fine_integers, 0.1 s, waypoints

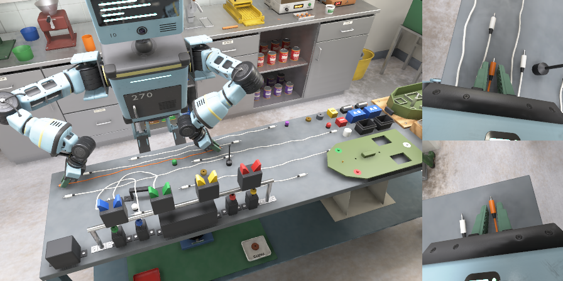R 371 -434 18, 0 -62 -78, -100 -1 1, 18. L 368 224 16, 1 62 -79, 100 0 1, 18. Base. Camera 1263 -44 952, -70 19 -69, 28 96 -3
37132,-43446,1825,18435,-18241,6357,1758,36805,22449,1563,-18426,-18389,-6448,1842,0,0,0

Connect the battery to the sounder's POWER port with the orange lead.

37115,-43412,1583,18613,-18126,6422,1758,36769,22451,1249,-18606,-18260,-6432,1824,5,-38,4
